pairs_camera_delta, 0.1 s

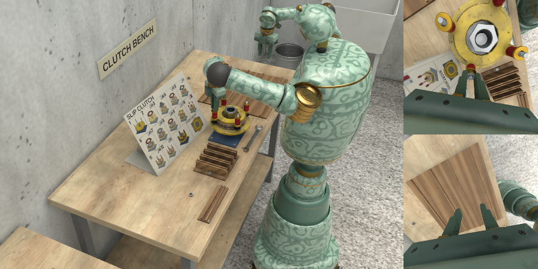R 323 -412 2175, 1 78 63, 81 37 -46, 43. L 59 -124 1911, 0 77 63, 46 56 -69, 16. Base. Camera 1273, -1 -78 -63

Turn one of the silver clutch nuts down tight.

R: position x=+0 y=+0 z=+0 | L: position x=+0 y=+1 z=+0 rotation rx=+0.1 ry=+14.8 rz=+12.1 grip=-16 | base forward=+0 left=+0 turn_left=+0.0
